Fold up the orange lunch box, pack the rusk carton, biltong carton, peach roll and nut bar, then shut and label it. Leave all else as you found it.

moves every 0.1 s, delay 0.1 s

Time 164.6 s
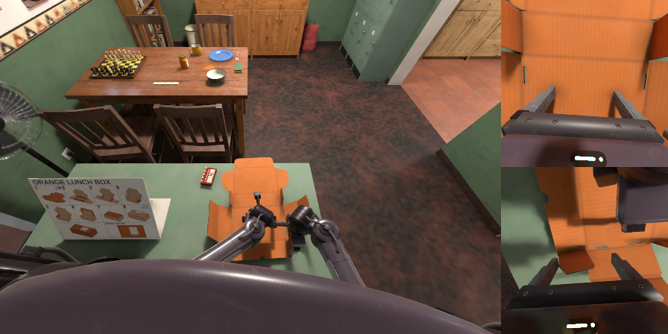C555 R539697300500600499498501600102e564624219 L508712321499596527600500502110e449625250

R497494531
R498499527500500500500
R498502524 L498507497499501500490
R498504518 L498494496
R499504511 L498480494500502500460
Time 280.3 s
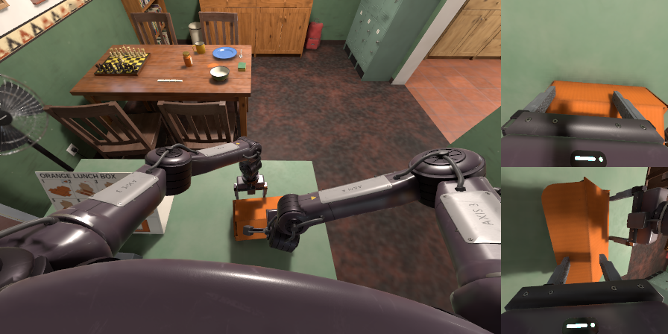C555 R517672305496589545493455589056e587573291 L499697342501599488600500507110e453589306

R499508510
R499508511499500500500
R499507512
R499506513499501499500
R498505512499501499500
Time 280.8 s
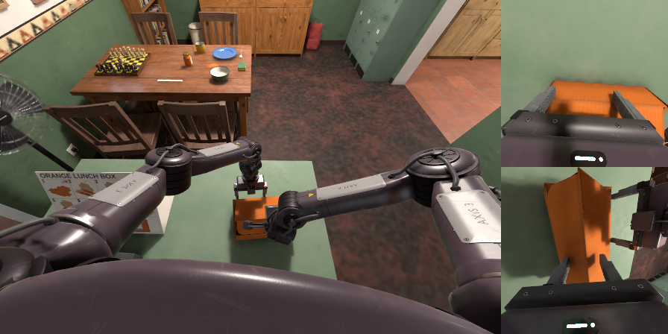C555 R517677310496590543493457590057e585574292 L499697342501599489600500508110e453589306

R499502509500500500500
R499500504e498496502
hold
hold
R500505500498500500500
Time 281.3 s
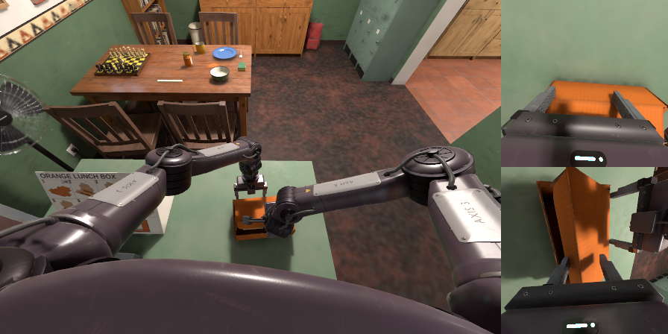C555 R517679313497591541492458591057e584573293 L499697342501599489600500508110e453589306

R500512499495500500500
R500515499495500499500
R500514498496500499500
R500513497
R500512496500500500523
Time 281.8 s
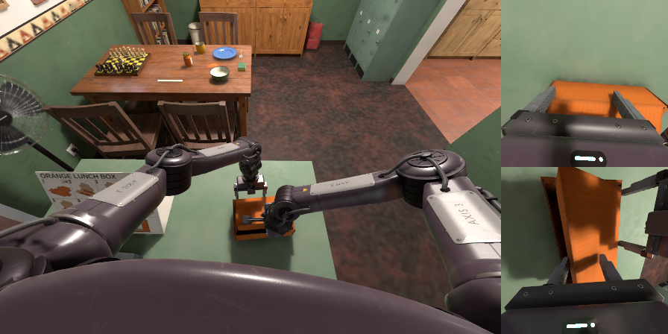C555 R517685312498594534492466594057e582576292 L499697342501599489600500508110e453589306

R500507497
hold
R500501500
hold
hold
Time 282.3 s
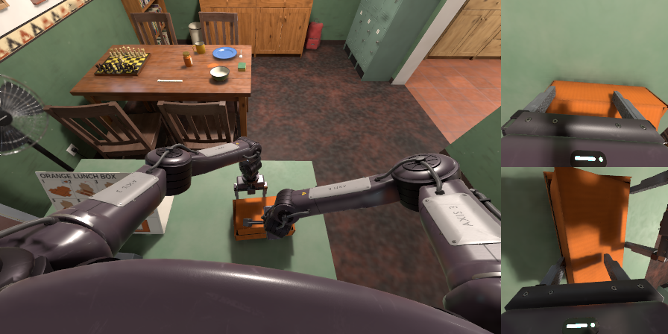C555 R517688311498594534492466594079e582578292 L499697342501599489600500508110e453589306

R500499497
R501500491497500500500
R501500485493500499500e499499501
R501500483492500499500e498499501
R501502485492500499500
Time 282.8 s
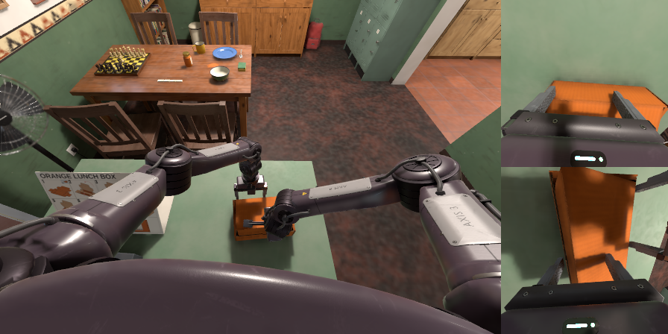C555 R517689308498596529491471595080e582578292 L499697342501599488600500508110e453589306

R502506487489500499500
R502509490488500499500
R501510494490500499500
R500510496492500499500
R500508497494500499500
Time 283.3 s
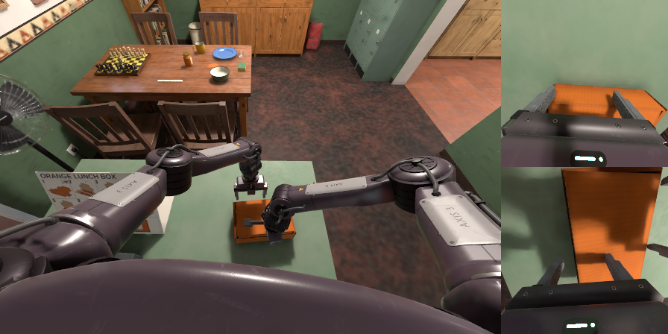C555 R518692303499599511491489599080e580580292 L499697342501599488600500507110e454589306

R500507498
R500504498499500500500
hold
hold
R500486498 L499486500
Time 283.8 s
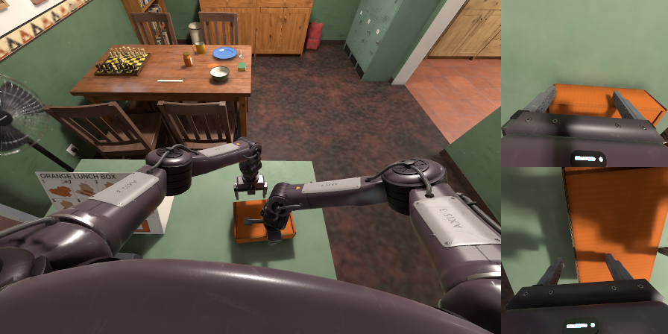C555 R518695302500600506491494599080e578581291 L499697342501599488600500507110e454589306

R501473495 L496474501
R506475481e513487501 L484473496
R511484465499500500500e516492497 L472478487
R511490465497500499500 L462485479
R508494473495500499500 L458492476
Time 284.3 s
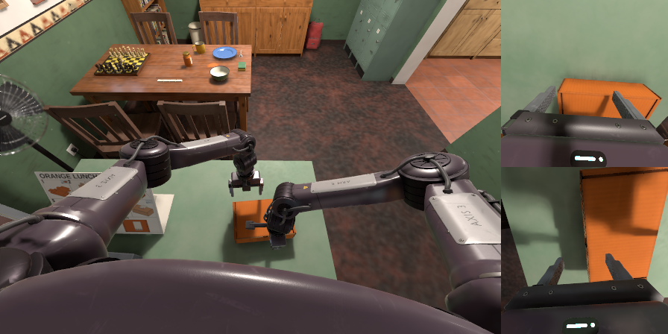C555 R521685294500600505491495599080e584576291 L493686340501599489600500508110e438585308

R504498486 L458497475503500500500
L462498478506500500500e454494486
R500500499499500500500 L471498483507500500500
L480498487507500501500
L490499492504500501500
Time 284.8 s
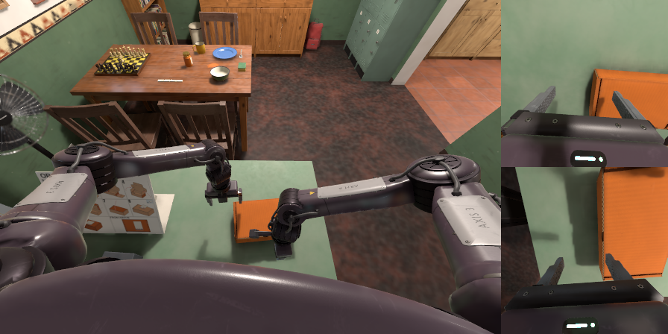C555 R523684287500600500491500600080e587576290 L472684329501600497600499508110e412583302

hold
hold
hold
L500499499
L500499499
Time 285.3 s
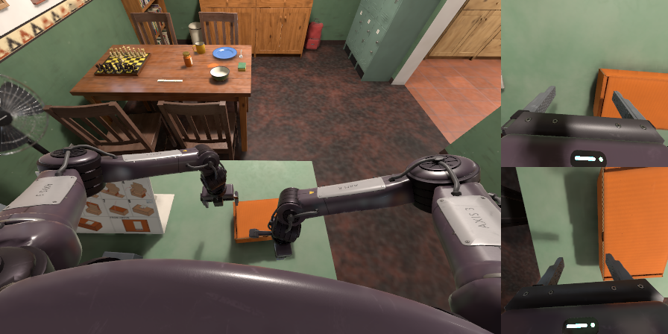C555 R523684287500600500491500600080e587576290 L470684327500600500600500508110e408582300

R501500498 L500499499501500500500
hold
L501500499
hold
hold
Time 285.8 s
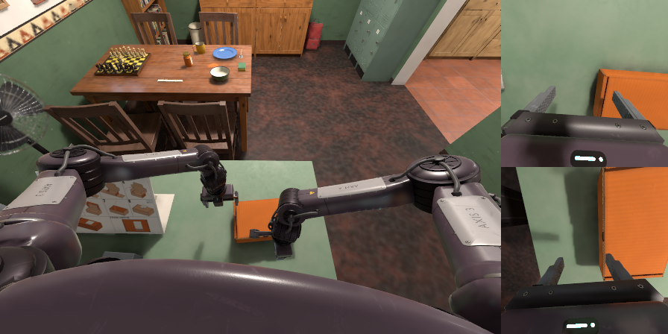C555 R523684287500600500491500600080e587576290 L470684327500600501600500508110e408582300

L500499499 B498501504
B490502516
B480504532
B471506546
B464507557
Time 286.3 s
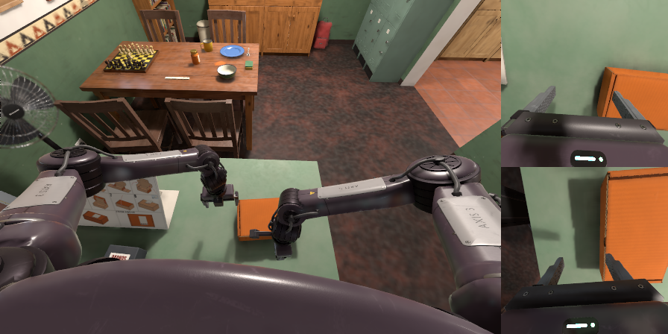C556 R523684286500600499491501600080e586576288 L469684326500600500600500508110e407582298

B460508564
B459508567
B461507564
B466506556
B473505544
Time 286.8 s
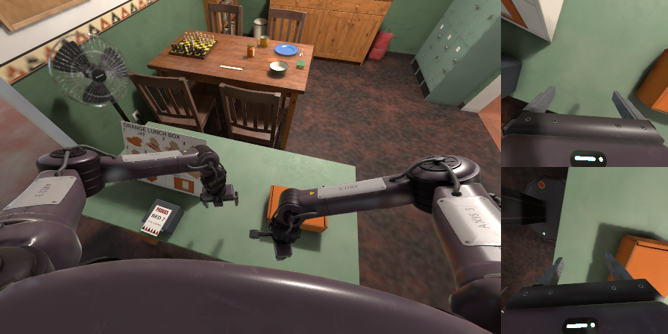C555 R524684287501600500491500600080e588576291 L470684327500600501600500508110e409582301

B481504530
B491502515
hold
hold
hold
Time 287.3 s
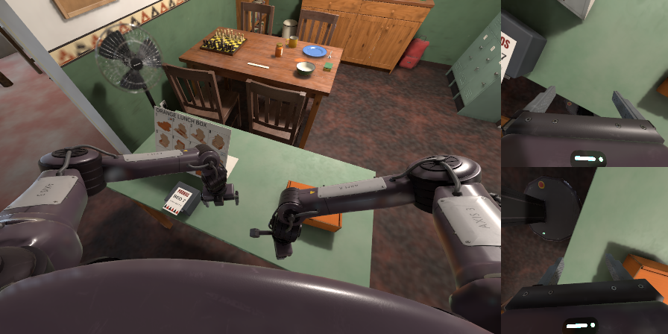C555 R524684288501600500491500600080e588576291 L470684329500600501600500508110e409582302

hold
hold
hold
hold
hold
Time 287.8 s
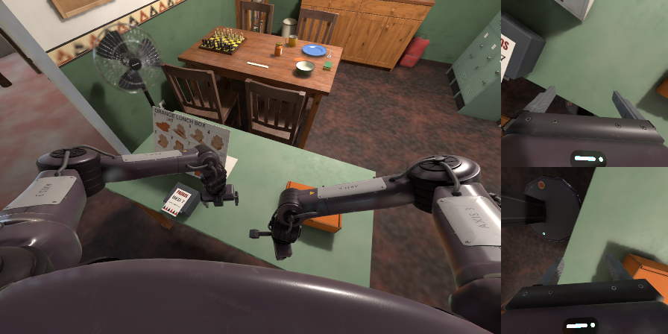C555 R523684287500600500491500600080e587576290 L470684327500600501600500508110e408582300

hold
R498499483 L493498497505507502460
R495499466 L483497494511514504460
R493499462 L476497492516520505460
R494499469 L473497491518524507500
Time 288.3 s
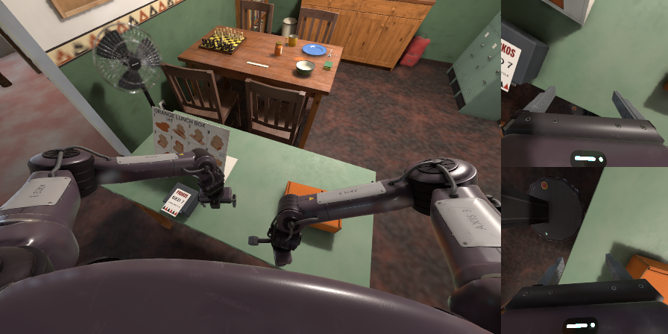C555 R522684280500600499491501600080e586578289 L466683326497600509600503497110e404581298

R497500482 L472497492519525507460
L474498493519524506460e470482479
L477498493517521506460e476481483
L480497493514518505460
L481498493513517505469e485490485
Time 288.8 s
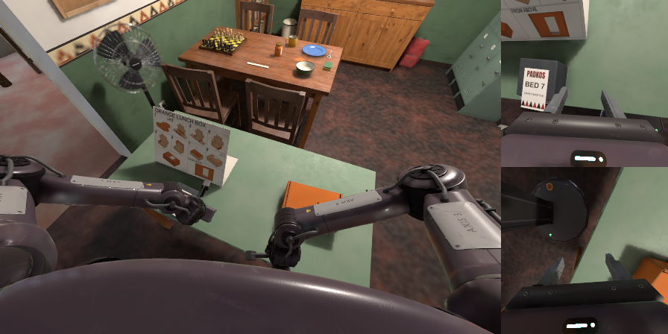C555 R521684272500600500491500600080e586581289 L452682323497590543588523458057e389573288

L480499493513517505500e487497483
L478499493514518505500e489502482
L477500494515519505500e490506480
L475501495517522505500e491510477
L474502495519524506500e492511477
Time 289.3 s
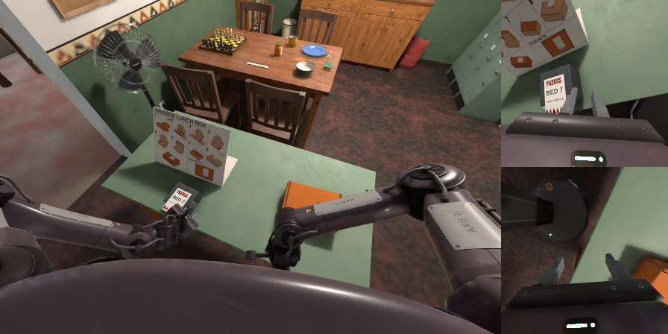C555 R521684272500600500491500600080e586581289 L440682320507577563567543440026e381571278

L473502496521525507500e494511479
L474503497521526507500e497513481
L474504498520526507500e499514484
L474504498520525508500e502516486
L473505497520525507500e507522490
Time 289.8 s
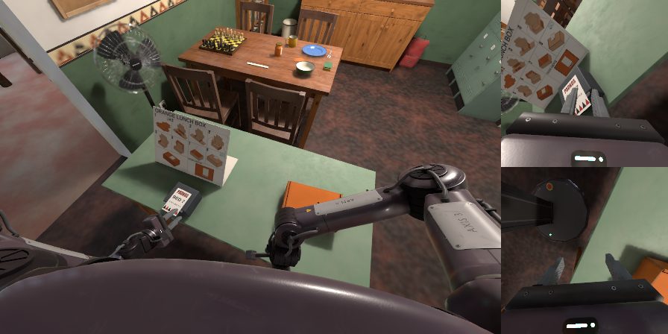C555 R521684273500600500491500600080e586581289 L424684318533553578529573438026e378577267

L473506497518524507500e511528491
L477505498515520506500e512528490
L481505499512516504500e515529486
L483505499510513504500e519534484
L487503500509511503500e523534484
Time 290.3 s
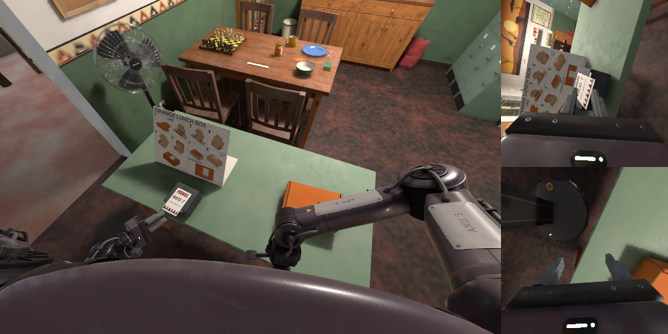C555 R521684273500600500491500600080e587581289 L411687318560534572498591459026e384591260

L492502500506508502500e524531486
L494502500504505503500e522526489
L495501502505505503500e523523489
L493501498504504502500e520519489
L494500495e511510494
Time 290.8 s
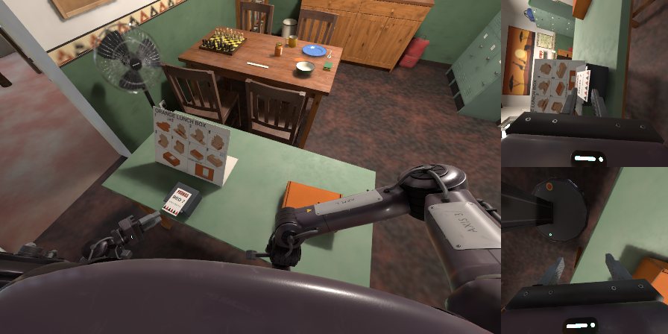C555 R521684273500600500491500600080e586581289 L406689318570529566487595472026e396607253

Le504503499
L501499499
hold
hold
hold
hold
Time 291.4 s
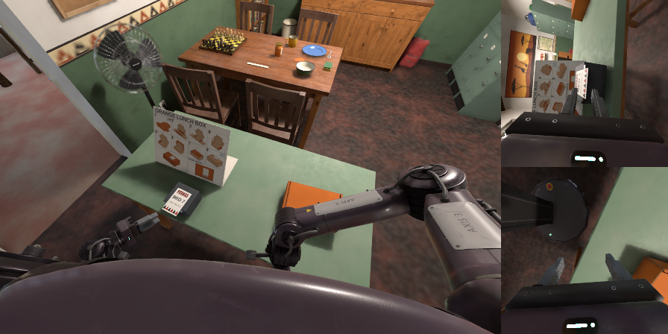C555 R521684273500600500491500600080e586581289 L404690317570529565486595473026e399610251

L502498500
hold
hold
L502499500
L508502505e500499504
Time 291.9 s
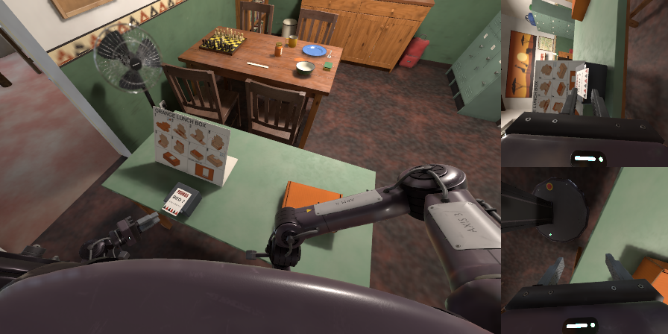C555 R521684273500600500491500600080e586581289 L404690317570529565486595473026e399610251

L514505511e499498507
L517506514e498498509
L517506514e498497509
L516504513e497496508
L513502511e496495507
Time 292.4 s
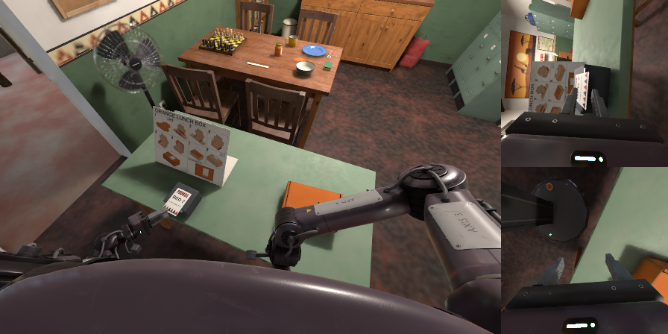C555 R521684273500600500491500600080e586581289 L412693324570528565486595473026e399609255

L508501506e497497504
hold
hold
L501499498500500500474
hold
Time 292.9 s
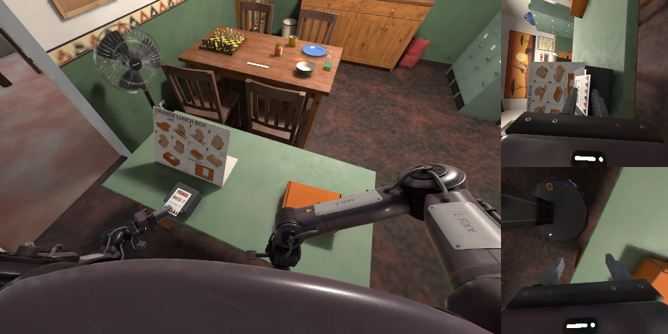C555 R521684273500600500491500600080e586581289 L414694327570528565486595473026e397607256

hold
hold
hold
hold
hold
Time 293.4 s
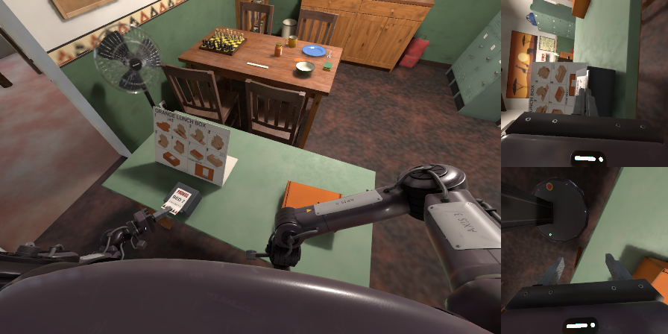C555 R521684273500600500491500600080e586581289 L414693327570527566487596474000e397607257

hold
hold
L500490498
L499477496
L496469489
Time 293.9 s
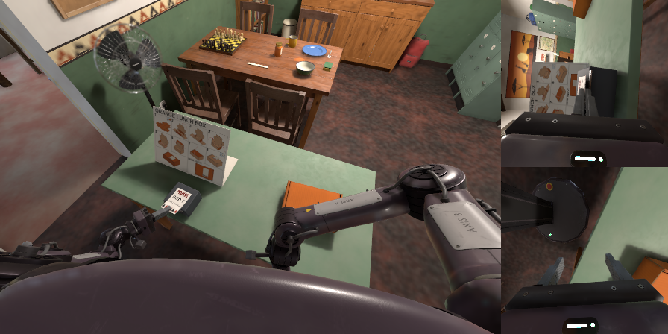C555 R521684273500600500491500600080e586581289 L414690327570528566487596474000e395605257

L493469483
L491473478
L492478475
L504482476500499500500
L519486482500498499500
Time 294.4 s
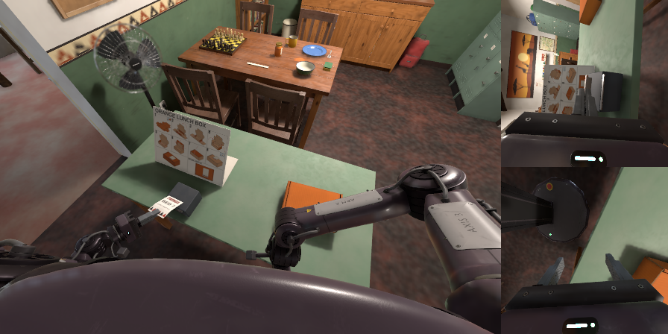C555 R521684273500600500491500600080e586581289 L410676317570529566486595473000e379585258

L537491490500497499500
L551496497500496499500
L557498499500495499500
L558498499500495500500
L557498499500495500500e508513508
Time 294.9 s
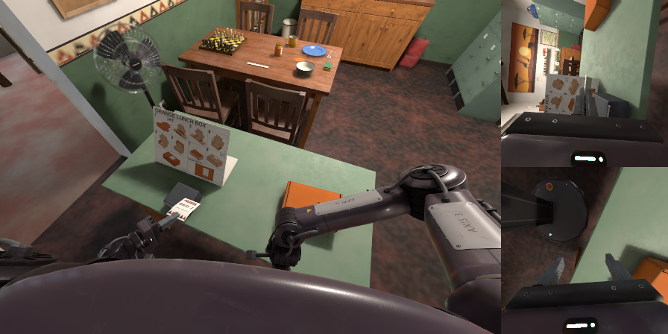C555 R521684273500600500491500600080e586581289 L434673313565528571490595472000e377579258

L556497499500495499500
L557497500500495499500
L557498499500495500500
L556498499500495500500
L552498499500496499500
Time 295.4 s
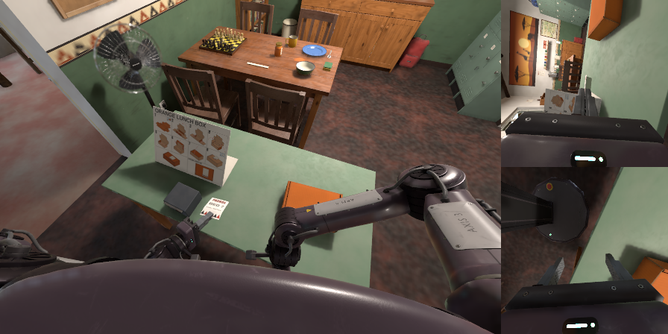C555 R521684273500600500491500600080e586581289 L466672313558528577493595471000e383590261

L542498499500497499500e521523505
L531498499499497500500e517517505
L516499499
hold
hold
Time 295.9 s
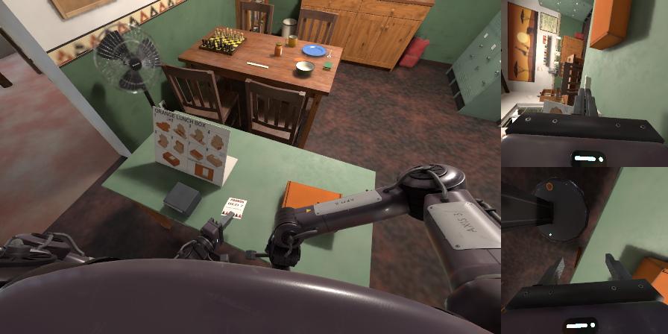C555 R521684273500600500491500600080e586581289 L482672313554528580495595470000e392601262

L500499499
hold
L501500499
hold
hold
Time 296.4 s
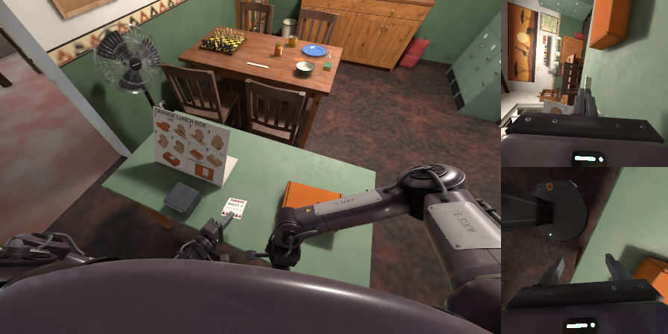C555 R521684273500600500491500600080e586581289 L482672313554528580496595470000e392601262

L500500499
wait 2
B502498495
B508493482
B516487465
B522481450
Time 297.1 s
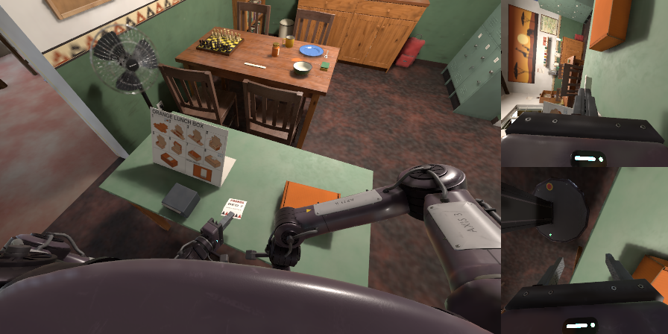C555 R522684273501600500491500600080e587581290 L483672314554528580496595470000e394601263

B525477442
B525477442
B522480449
B516486462
B509493480
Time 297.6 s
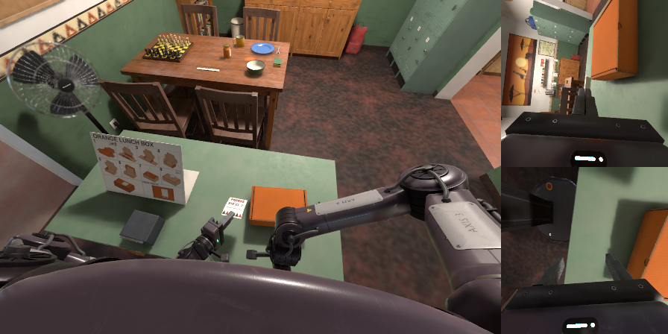C555 R520684272500600499491501600080e584581287 L482672313554528579495595469000e391601260

hold
hold
hold
hold
hold
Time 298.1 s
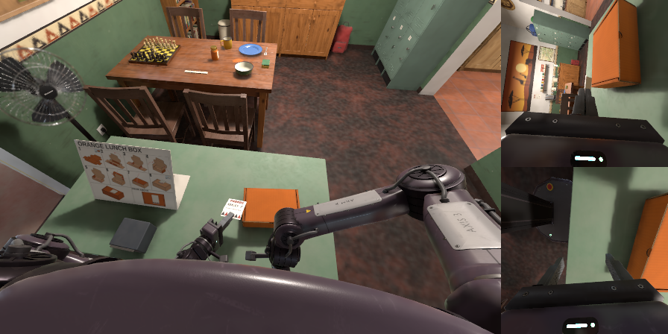C555 R521684273501600500491500600080e587582290 L483672313554528580496595470000e393601263

hold
hold
hold
R502499500500500500460 L502499499
R513498507500502503460 L516499503500498500500
